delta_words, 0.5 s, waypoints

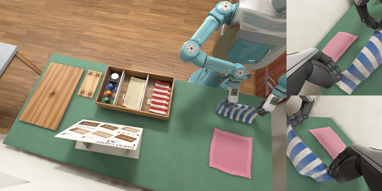R 480 947 327, 0 100 -3, -10 -3 -99, 0, tips 16 43 122, 20 58 125, 4 58 125. L 656 948 276, -1 100 -2, 43 3 90, 0, tips 18 -41 123, 24 -57 125, 4 -55 124. Base. Camera 1063, -4 93 37, 100 4 0

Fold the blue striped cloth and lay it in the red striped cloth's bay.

R up 33 tipaway 0t502522490i500482492m501492496 L up 33 tipaway 0t501477489i496519492m500506497 B500500500
